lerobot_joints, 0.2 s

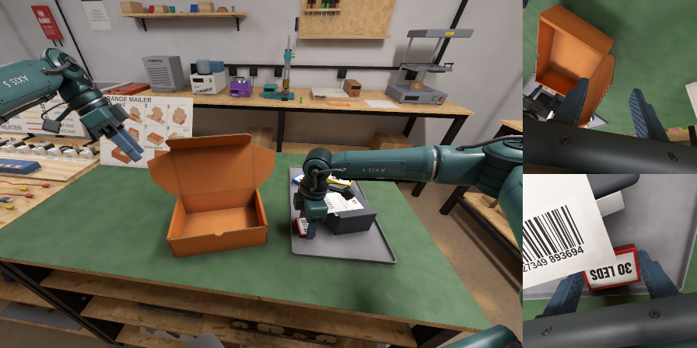R joints 93 51 -106 104 -92 76 -27, 450 -240 21, 0 0 -100, -98 18 0, 63. L joints 106 17 -112 29 -43 95 -64, 622 183 224, -8 -41 -91, 96 20 -17, 50. Torso joints 405. Base. Camera 115 -21 469, 79 -20 -58, -24 -97 0
{"right_j1.pos": 92.6, "right_j2.pos": 51.2, "right_j3.pos": -106.4, "right_j4.pos": 103.9, "right_j5.pos": -91.8, "right_j6.pos": 76.0, "right_j7.pos": -27.0, "right_grip.pos": 57, "left_j1.pos": 106.3, "left_j2.pos": 17.0, "left_j3.pos": -112.2, "left_j4.pos": 29.2, "left_j5.pos": -42.8, "left_j6.pos": 95.4, "left_j7.pos": -63.9, "left_grip.pos": 46, "t1.pos": 404.6, "forward.pos": 0.0, "left.pos": 0.0, "turn_left.pos": 0.0}

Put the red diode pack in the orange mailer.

{"right_j1.pos": 96.8, "right_j2.pos": 52.3, "right_j3.pos": -103.8, "right_j4.pos": 105.4, "right_j5.pos": -88.1, "right_j6.pos": 81.1, "right_j7.pos": -27.2, "right_grip.pos": 47, "left_j1.pos": 106.4, "left_j2.pos": 17.1, "left_j3.pos": -112.2, "left_j4.pos": 29.4, "left_j5.pos": -42.9, "left_j6.pos": 95.3, "left_j7.pos": -63.8, "left_grip.pos": 46, "t1.pos": 404.6, "forward.pos": 0.0, "left.pos": -0.1, "turn_left.pos": 0.0}
